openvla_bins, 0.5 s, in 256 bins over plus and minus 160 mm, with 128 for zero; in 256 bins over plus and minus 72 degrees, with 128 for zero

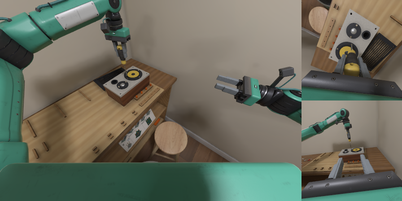R 281 -75 410, -87 -38 32, 50 -67 55, 48. L -156 -248 542, 1 64 77, -94 -26 22, 32. Base. Head 0 50. Camera 537, 0 -63 -77

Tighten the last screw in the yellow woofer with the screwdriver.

128 128 128 128 128 128 112 128 126 124 128 88 80 0 128 128 128 128 128
